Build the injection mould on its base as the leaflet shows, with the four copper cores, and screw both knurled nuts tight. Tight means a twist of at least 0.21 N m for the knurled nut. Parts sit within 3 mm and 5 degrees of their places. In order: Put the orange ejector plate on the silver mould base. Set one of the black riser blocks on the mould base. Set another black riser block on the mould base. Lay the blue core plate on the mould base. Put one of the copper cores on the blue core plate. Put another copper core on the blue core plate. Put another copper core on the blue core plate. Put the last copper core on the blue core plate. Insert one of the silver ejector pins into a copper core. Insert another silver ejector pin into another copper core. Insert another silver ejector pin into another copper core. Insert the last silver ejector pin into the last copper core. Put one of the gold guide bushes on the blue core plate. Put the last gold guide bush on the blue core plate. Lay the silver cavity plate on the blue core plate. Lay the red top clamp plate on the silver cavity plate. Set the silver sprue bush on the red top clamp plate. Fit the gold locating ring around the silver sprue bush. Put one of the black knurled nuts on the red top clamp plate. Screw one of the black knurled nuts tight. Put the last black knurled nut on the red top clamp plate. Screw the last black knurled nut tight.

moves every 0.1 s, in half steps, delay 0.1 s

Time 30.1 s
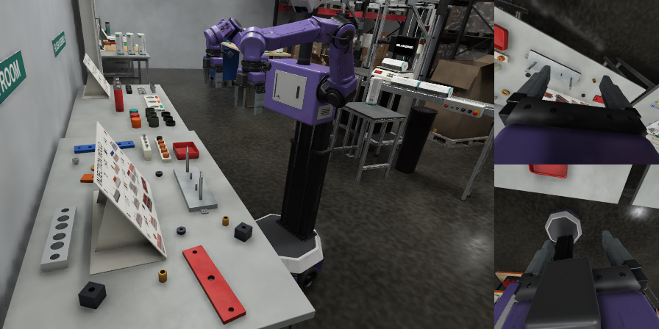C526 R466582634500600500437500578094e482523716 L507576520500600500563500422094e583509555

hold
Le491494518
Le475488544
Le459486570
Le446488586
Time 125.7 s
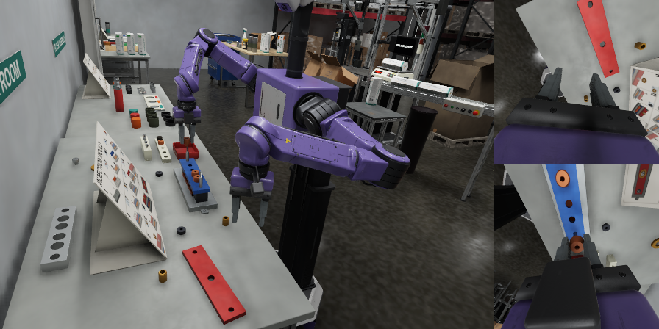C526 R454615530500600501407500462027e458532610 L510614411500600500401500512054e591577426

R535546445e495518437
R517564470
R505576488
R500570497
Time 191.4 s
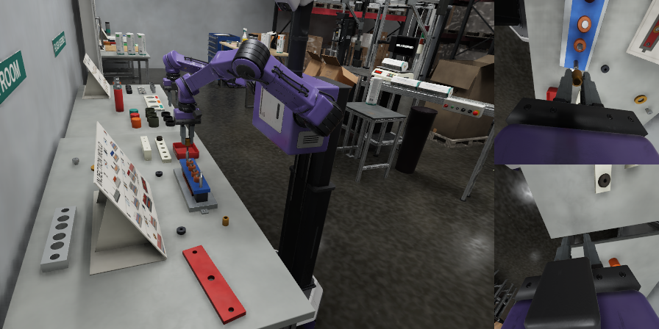C526 R417614645500600500407500463027e493578675 L451619540499600500407499462020e506529486

hold
L502500499
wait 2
L501508502
L501516504
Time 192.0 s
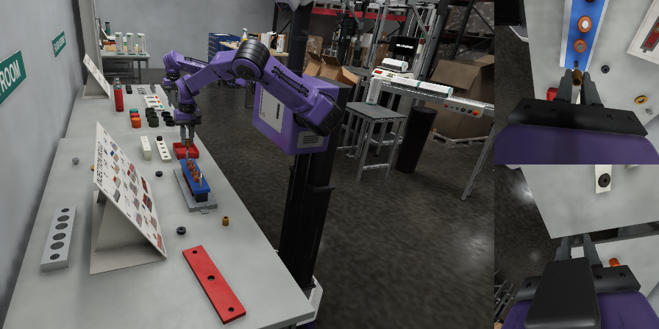C526 R417614645500600500407500463027e493578675 L451620540499600500407499462020e506530486

L501528504
L501534502
L500534500
L502532499
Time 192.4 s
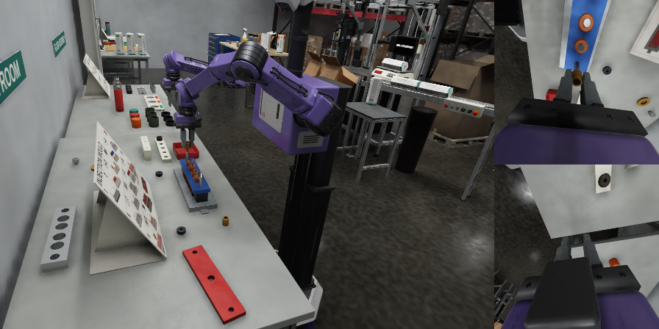C526 R417614645500600500407500463027e493578675 L452624540499600500407499462020e504531487

L500532500
L502536499
L500542500e486524501
L500544500
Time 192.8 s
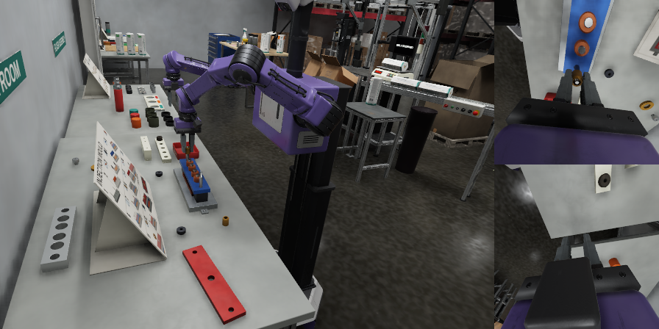C526 R417614645500600500407500463027e493578675 L452630540499600500407499462020e503534487

L500540500
L502532499
L502522499
L502516499
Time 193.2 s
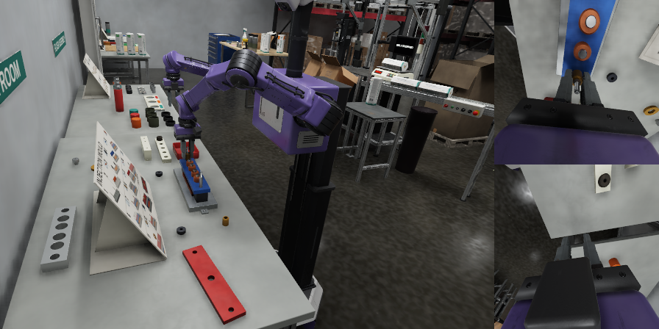C526 R417614645500600500407500463027e493578675 L451635540499600500407499462020e501537488

hold
hold
hold
L500502500500502500516
hold
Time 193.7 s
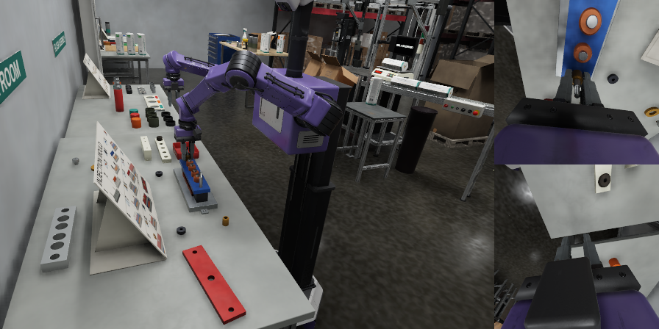C526 R417614645500600500407500463027e493578675 L452636540499600500407499462020e501537488

hold
L500500500500500500500
L500496500
L500480500
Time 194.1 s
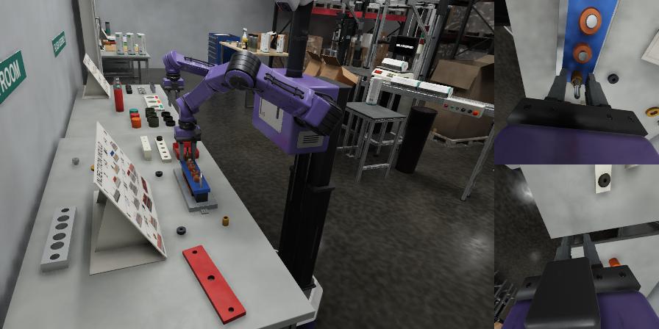C526 R417614645500600500407500463027e493578675 L452637540499600500407499463036e501538488

L500460500
L502432499
L503414497
L512412483
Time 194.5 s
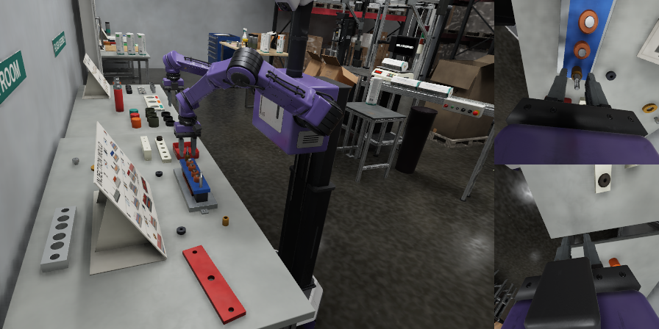C526 R417614645500600500407500463027e493578675 L452629540499600500407499462036e503533487

L521422462e535456455
L539438431
L555454403
L565468381500500497500
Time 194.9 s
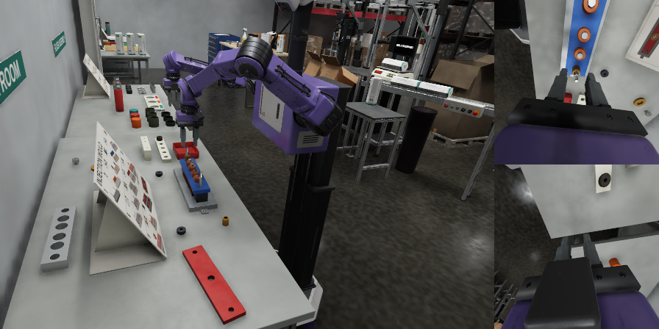C526 R417614646500600500407500463027e493578675 L456618532499600500407499463036e510526478

L573480369e576466391
L577490364e582476388
L580496364e587484389
L580504364e592494395
